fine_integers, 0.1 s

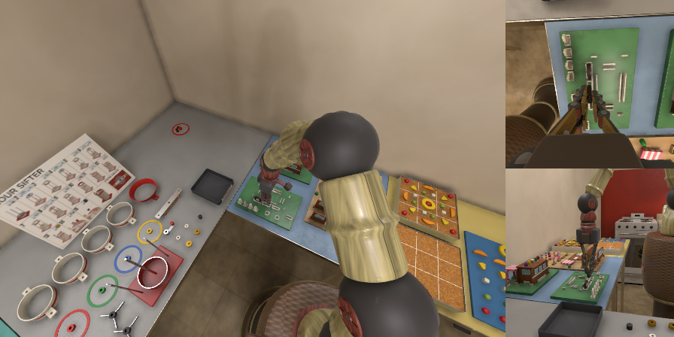R 501 237 86, 0 0 -100, 97 -25 0, 8. Base. Camera 49 211 934, 58 12 -81, 21 -98 0
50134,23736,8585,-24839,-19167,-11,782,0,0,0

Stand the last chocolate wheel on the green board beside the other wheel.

50214,23699,6778,-24796,-19127,-109,798,11,1,2
